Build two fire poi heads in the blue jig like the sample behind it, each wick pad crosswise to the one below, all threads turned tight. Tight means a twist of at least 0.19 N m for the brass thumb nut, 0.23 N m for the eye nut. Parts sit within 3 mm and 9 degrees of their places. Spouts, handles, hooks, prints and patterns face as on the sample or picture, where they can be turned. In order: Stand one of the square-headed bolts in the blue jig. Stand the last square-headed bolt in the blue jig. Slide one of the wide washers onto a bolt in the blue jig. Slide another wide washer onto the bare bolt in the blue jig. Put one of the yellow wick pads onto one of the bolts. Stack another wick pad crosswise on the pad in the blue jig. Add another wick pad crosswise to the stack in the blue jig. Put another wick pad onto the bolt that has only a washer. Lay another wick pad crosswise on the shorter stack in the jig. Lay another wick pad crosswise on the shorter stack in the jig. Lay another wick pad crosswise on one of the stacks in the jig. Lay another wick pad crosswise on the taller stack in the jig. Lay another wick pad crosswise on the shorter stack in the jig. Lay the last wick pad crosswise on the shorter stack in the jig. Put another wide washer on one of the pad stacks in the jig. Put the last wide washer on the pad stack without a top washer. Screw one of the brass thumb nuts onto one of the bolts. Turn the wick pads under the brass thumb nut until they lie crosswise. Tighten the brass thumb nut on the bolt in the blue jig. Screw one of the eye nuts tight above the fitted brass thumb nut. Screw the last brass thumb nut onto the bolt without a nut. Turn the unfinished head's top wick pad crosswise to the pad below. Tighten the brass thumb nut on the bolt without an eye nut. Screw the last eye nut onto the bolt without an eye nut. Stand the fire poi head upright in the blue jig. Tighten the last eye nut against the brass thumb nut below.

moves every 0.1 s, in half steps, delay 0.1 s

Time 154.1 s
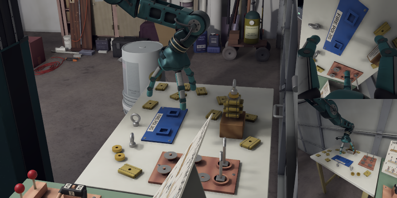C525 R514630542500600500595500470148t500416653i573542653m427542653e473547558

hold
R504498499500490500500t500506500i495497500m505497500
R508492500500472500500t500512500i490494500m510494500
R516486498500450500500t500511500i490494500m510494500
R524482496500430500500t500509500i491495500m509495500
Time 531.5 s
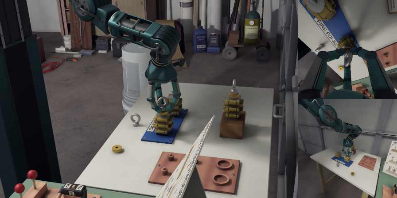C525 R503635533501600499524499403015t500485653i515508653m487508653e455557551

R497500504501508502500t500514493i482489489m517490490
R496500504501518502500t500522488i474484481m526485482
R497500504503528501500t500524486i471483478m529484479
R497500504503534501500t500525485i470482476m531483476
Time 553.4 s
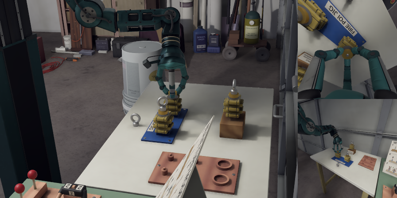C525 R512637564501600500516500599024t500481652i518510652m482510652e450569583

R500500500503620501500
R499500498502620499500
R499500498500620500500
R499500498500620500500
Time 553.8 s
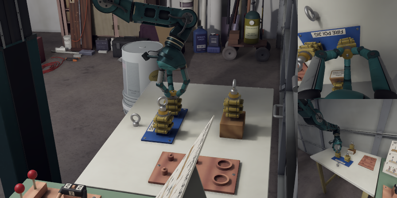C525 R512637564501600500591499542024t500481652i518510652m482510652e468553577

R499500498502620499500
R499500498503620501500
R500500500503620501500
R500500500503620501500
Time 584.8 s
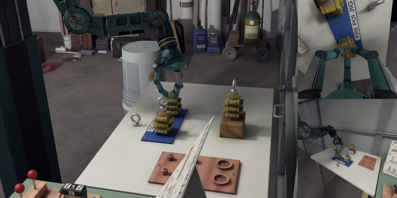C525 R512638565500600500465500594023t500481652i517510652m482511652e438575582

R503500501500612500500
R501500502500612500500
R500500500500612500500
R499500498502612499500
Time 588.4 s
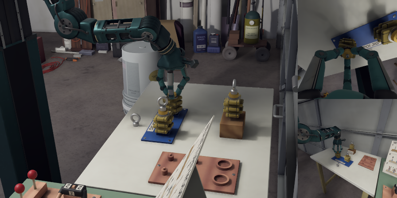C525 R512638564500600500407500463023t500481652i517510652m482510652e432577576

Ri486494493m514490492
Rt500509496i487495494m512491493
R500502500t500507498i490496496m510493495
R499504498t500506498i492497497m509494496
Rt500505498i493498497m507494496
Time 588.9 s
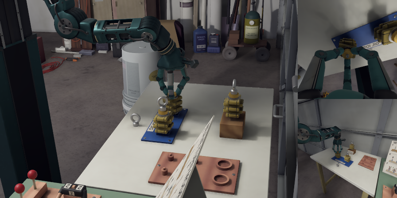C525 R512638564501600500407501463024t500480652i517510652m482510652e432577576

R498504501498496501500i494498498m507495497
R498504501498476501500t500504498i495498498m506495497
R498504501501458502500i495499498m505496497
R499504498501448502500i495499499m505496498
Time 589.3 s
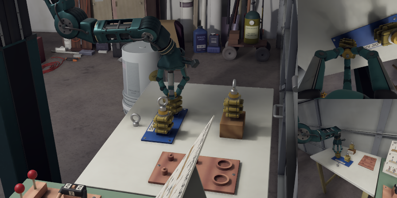C525 R512638564501600499410500457024t500480652i517510653m482510652e433576575

R499504498500452500500t500504499i495499499m505496498
R498504501500470500500i495499499m505496498
Ri495499498m505496498
Ri495499498m504496498
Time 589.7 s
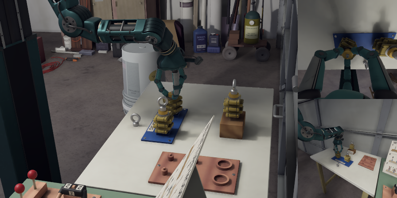C525 R513638564501600500427500431025t500480653i518510653m482510652e437575573

Ri495499498m504496498
Rt500503499i497499499m503497499
R497502499t500501500i499500500m501499500
R497500499t500499500i501500500m499500500
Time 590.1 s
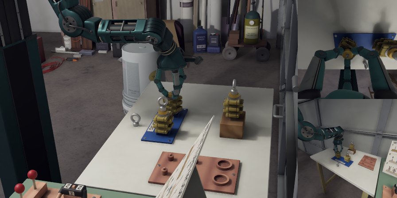C525 R512638564501600500428500431025t500480653i518510653m482511652e437575573

Rt500498500i501501500m499501500
Rt500498500i502501500m498501500
Rt500498500i502501500m498501500
Rt500494500i506503500m495503500
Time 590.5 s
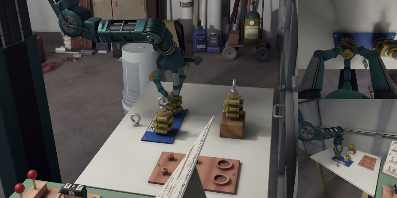C525 R512638564500600500428500431029t500477653i519511653m480512652e437575573

R503498501500504500500t500489500i510506500m490506500
R504498503500508500500t500488499i511507499m489507500
R504500503500510500500m493504500
R504500503500510500500m496502500
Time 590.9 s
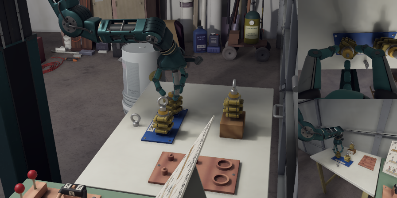C525 R513638565500600500425500434052t500465653i529517652m470517652e437575573

R503498501500510500500i502501500
R503498501500508500500
R501500502
R501500502500502500500
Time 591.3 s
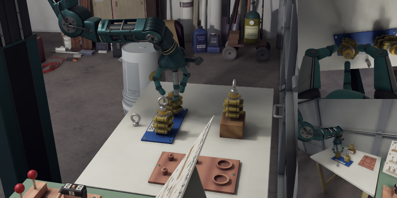C525 R513638565500600500421500438057t500463652i532518652m468518652e436575574

hold
hold
R500508500
R500514500
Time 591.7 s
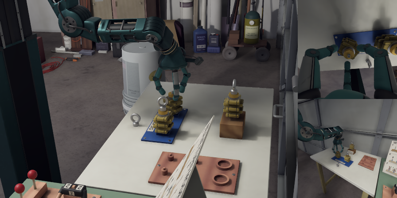C525 R513638565500600500421500439057t500463652i532518652m468519652e436575574

R502516499
R502514499500498500500
hold
R500502500
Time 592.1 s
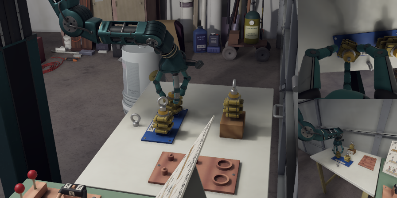C525 R513641565500600500421500438057t500463652i532518652m468519652e437575573

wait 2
Rt500504500i496498500m504498500
hold
Rt500504500i496498500m504498500
Rt500504500i496498500m499500500
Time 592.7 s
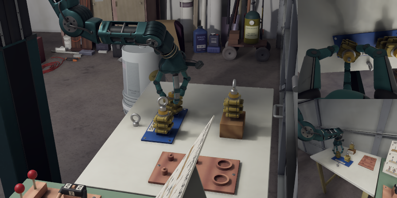C525 R513641565500600500421500438052t500466652i530517652m470517652e437575573

Rt500504500i496498500
Rt500504500i496498500
Rt500499500i496498500
Rt500501500i499500500m501499500
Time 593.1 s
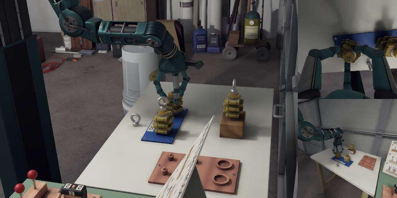C525 R513641565500600500421500438047t500470652i526515652m470518652e437575573

Rt500502499i498499499m503498499
hold
Ri497498499
Rt500502500
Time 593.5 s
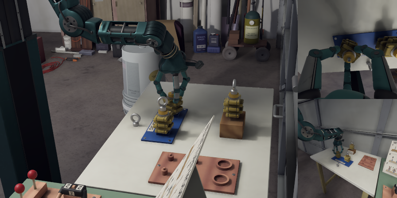C525 R513641565500600500421500438045t500470652i525515652m471517652e437575573

hold
hold
R501500502500480500500
R501500502500464500500
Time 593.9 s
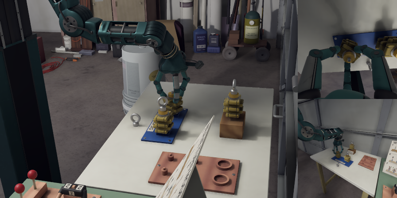C525 R513641565500600500421500438045t500470652i525515652m471517652e437575573

R503502501500472500500
R502500499
hold
hold
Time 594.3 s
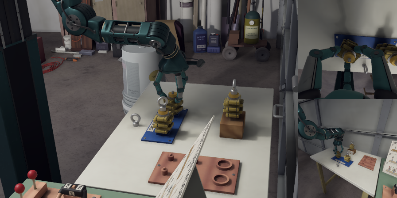C525 R514641565500600500433500425045t500470652i525514652m471517652e440573572

R498500501500486500500
R498500501500472500500
R500500500500464500500
R500500500500466500500
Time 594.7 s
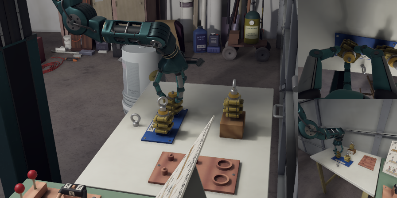C525 R513641565500600500441500419045t500470652i525514652m471517652e441573572

R499500503500480500500
hold
hold
R500500500
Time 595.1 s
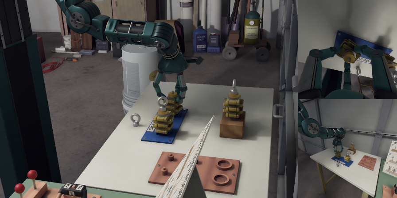C525 R513641566500600500454500411045t500470652i525514652m471517652e444571571

hold
Rt500505498i495497498m506497499
R500502500i494497498m507497499
R500502500500494500500t500506498i493496498m507497498
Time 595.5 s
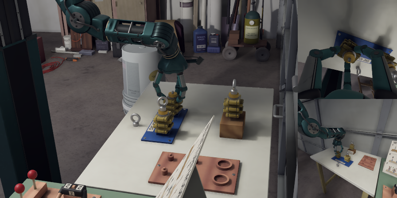C525 R513641566500600500454500411045t500471652i525514652m471517652e444571570

R500502500500482500500m507497498
R498502501500474500500t500505499m507497498
R498502501500472500500m507497499
R500502500500478500500
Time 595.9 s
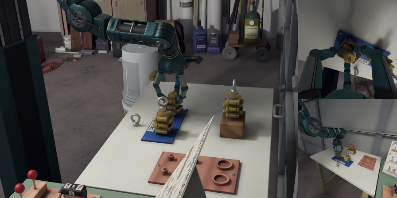C525 R513641566500600500464500407043t500472652i524514652m472516652e446570570

R500502500501488502500m507497499
Rm507497498
Rm507498498
Ri494497498m507498498
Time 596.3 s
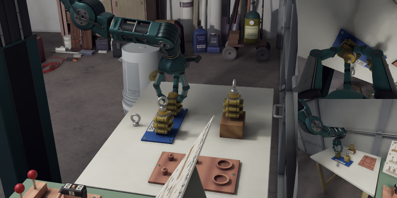C525 R513641566500600500474500403043t500472652i524514652m472516652e448568569

R498502501500494500500m507498498
R498502501500484500500m507498498
R498504501500474500500m507498498
R498504501500472500500m507498498
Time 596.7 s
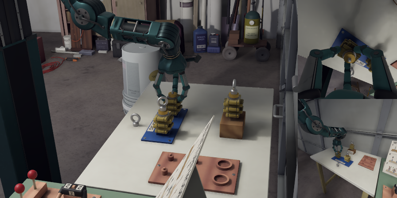C525 R513641566500600500479500402043t500472652i524514652m472516652e449568569

R498502501500470500500i494497498m507498498
R498502501500470500500i494497498m507498498
R500502500500476500500i494497498m507498498
R500502500i494497498m507498498
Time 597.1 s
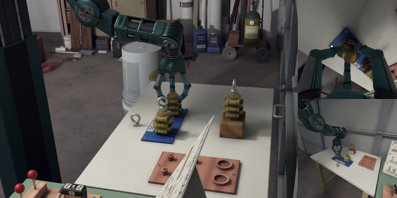C525 R513641566500600500501500400043t500472652i524514652m472516652e452565568

Ri494497498m507498498
Rm507498498
Rm507498499
Rt500503499i496498499m504499499
Rt500501500i499500500m501500500
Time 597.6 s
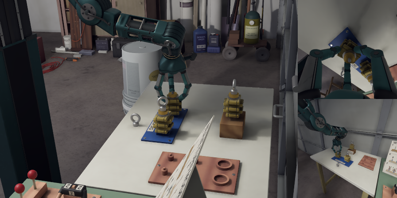C525 R513641566500600500506500400043t500472652i524514652m472516652e453565568

R499500498t500499500i501500500m499500500
Rt500498500i502501500m499501500
Rt500498500i502501500m498501500
Rt500497500i502501500m498501500
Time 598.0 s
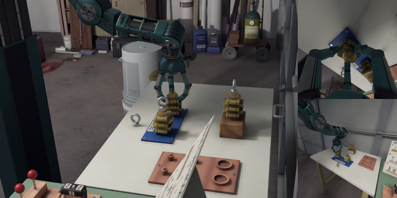C525 R513641566500600500506500400047t500470652i526515652m470517652e453565568

Rt500496500i504502500m496502500
Ri504502500m496502500
Rm496502500
Ri501501500m499501500
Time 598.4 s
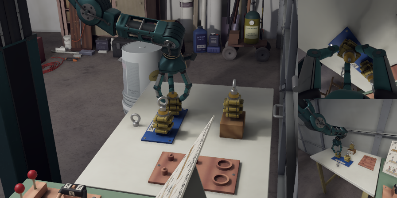C525 R513641566500600500506500400055t500466652i530517652m466519652e453565568

hold
Rm502499500
R500494500m503498500
R500488500m504498500
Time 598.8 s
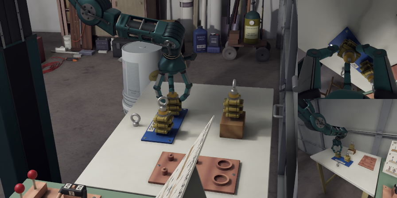C525 R513641566500600500506500400055t500466652i530517652m467519652e453565568

R499484498t500499500i501501500m502499500
R498482496
R499484494t500499500
R501490493t500499500
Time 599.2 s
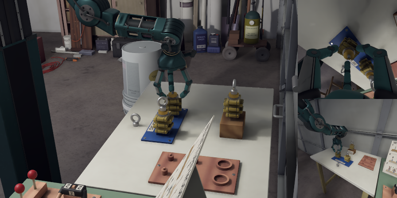C525 R512638565500600500506500400054t500465652i531518652m469518652e452565568

R502496495
R501498497
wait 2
R498500501500498500500t500501500
R500500500500494500500t500507500i495497500m505497500
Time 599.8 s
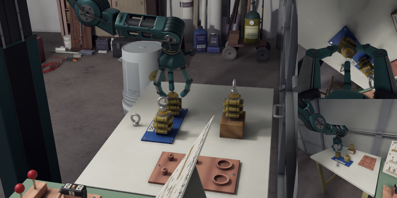C525 R513637564500600500506500400055t500464652i531518652m469518652e452565567

R500500500500490500500t500508500i494496500m506497500
R500500500500478500500t500503499i495497499m504497499
R500500500500444500500t500501500i499500500m500500501
R502500499500410500500t500504500i497498500m503498500
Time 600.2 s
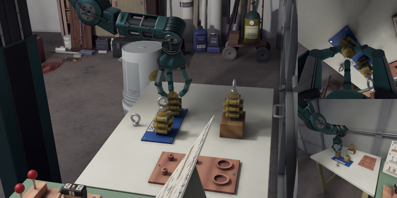C525 R512637564500600500514500401043t500471652i526515652m474515652e454564567

R503500501499394498500t500504501m503498501
R501500502499390498500m504498500
R499500503498390501500t500502499i497498499m503498499
R499498503498390501500t500506498i493496498m507496498
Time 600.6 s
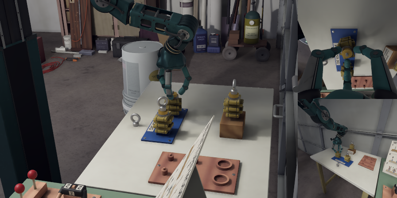C525 R513637564502600500576498435037t500474653i523513652m477514652e466554568

R499498503498390501500t500501500i499500501m501500500
R498500501498390501500t500499501
R500500500498390501500
R498502501498390501500
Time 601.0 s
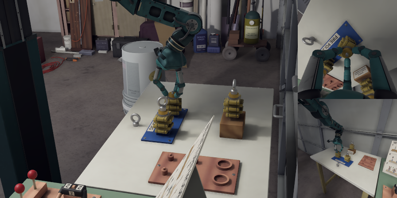C525 R513637564502600500600498510032t500476652i521512652m479512652e471549574

R498500501498390501500t500499500
R498500501498390501500
R500500500498390501500
R497502499498390501500
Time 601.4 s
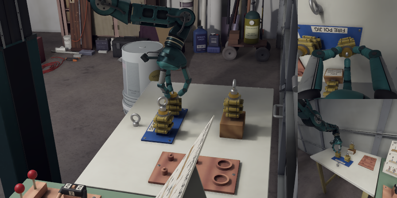C525 R513637564501600501562499578034t500475653i522513653m478512652e460562581

R497502499498390501500
R497502499500390500500
R498502501500390500500
R498502501500394500500
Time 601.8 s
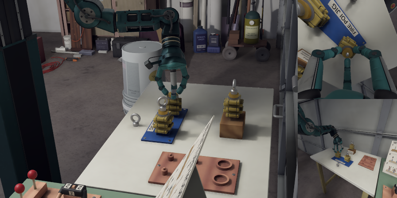C525 R513637564500600500486500599034t500474653i522513653m478512652e445572583

R500500500499408498500
R499500498499428498500
R499500498499460498500
hold
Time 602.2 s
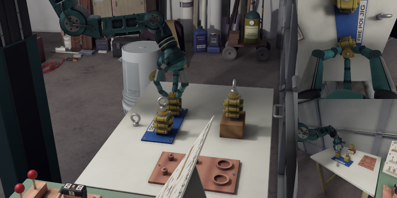C525 R513638564500600500428500569034t500474653i522513653m478512652e434576581

R500500500500498500500
hold
hold
Rt500503500i497498500m502499501
Rt500505500i495497500m504498501
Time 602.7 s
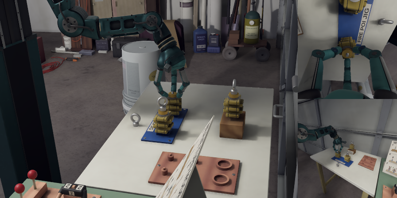C525 R512638564500600500423500564034t500474653i522513653m478513652e433577581

Rt500505500m504498500
Rt500505500i495497500m505497500
Rt500500499i499499500m505497500
Rt500504498i494497497m506497497
Rt500509496i489493494m510494494
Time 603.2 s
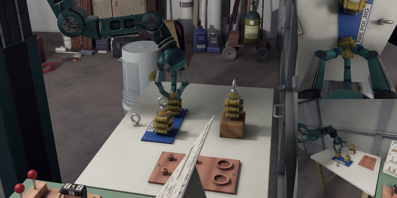C525 R513637564500600500424500564026t500478653i518511654m482510654e433577581

hold
R500500500500504500500
R500500500500518500500
R501500502503536501500
R501500502501554502500
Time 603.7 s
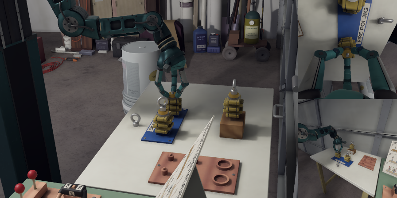C525 R512638564500600500427500568024t500479652i517510653m483510652e434576581

R501500502500566500500
R500500500500572500500
R500500500500572500500t500509496i488492494m512493494
R500500500501572502500t500511496i486492493m513492494
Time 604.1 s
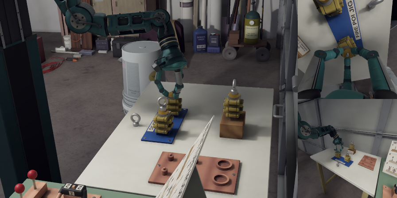C525 R512638564500600501464500593024t500479652i517510653m483510652e440574582

R501500502501572502500t500511495i486491492m514492493
R501500502500574500500
R500500500500574500500t500507497i490494495m509494495
R500500500500572500500t500508497i490493495m510494495
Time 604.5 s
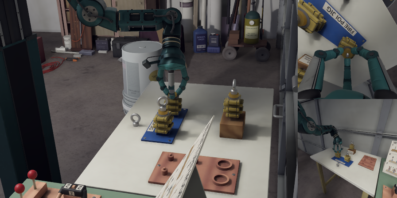C525 R512638564500600501517499599023t500480652i517510652m483510652e450568583

R502500499500570500500i489493495m511493495
R502500499500560500500
R500498500500548500500i489493494
R500498500500528500500i489493494
